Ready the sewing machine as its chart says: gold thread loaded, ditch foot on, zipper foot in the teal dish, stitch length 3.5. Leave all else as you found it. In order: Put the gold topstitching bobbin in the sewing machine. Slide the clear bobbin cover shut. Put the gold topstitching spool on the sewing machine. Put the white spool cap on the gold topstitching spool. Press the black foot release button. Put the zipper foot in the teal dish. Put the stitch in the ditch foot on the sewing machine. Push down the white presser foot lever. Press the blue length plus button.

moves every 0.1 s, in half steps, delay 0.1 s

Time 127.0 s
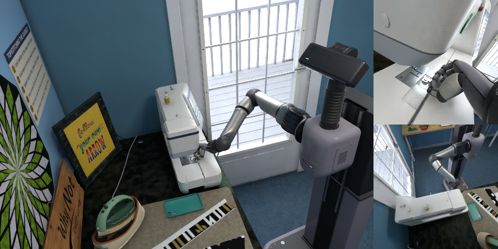C534 R482757549441580487469493595000t515531590i516545592m505537556r492535550e563696583

R514478447
R517472414
R512474394
R504478383
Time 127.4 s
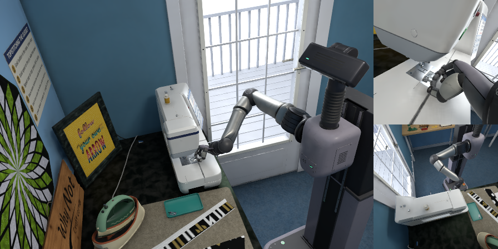C534 R484753537441580487469493595000t515531590i516545592m505537556r492535550e555692578

R493484379
R477490383499502499500e407468404
R460496388499502496500
R443500393497500494500
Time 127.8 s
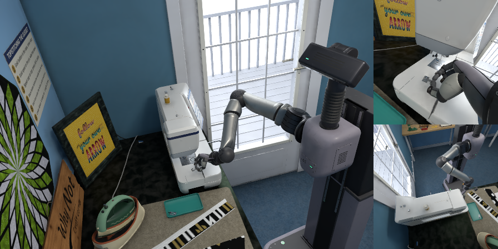C534 R480751517442580487470493595000t515531590i516545592m505537556r492535550e538685562

R434504398497500494500
R431514403497500494500t501503498i500497499
R435528411497500494500t501504498
R448546425i500496499m500501499r500500499
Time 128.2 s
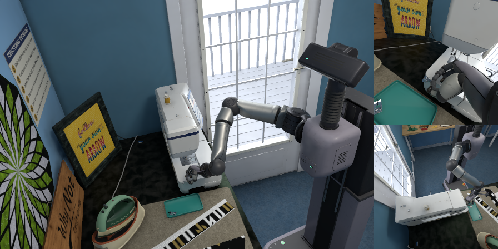C534 R469754500445582486470496595000t516531590i516545592m505537556r492535550e528685543

R464560446t501505498i501496498m500501498r500500498
R478564464
R487556477500498500500i501495497m500500498r500501498
R494536487
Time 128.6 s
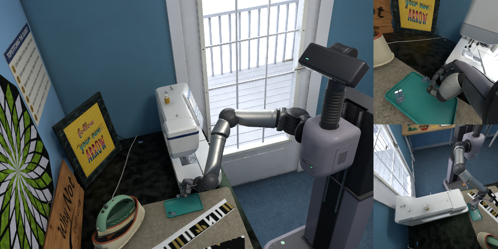C534 R463765492446583486470496595000t516531590i516545593m505538554r492535548e525691532

hold
Rt500503498i500497498
Rt500503499m500500502r500499502
hold
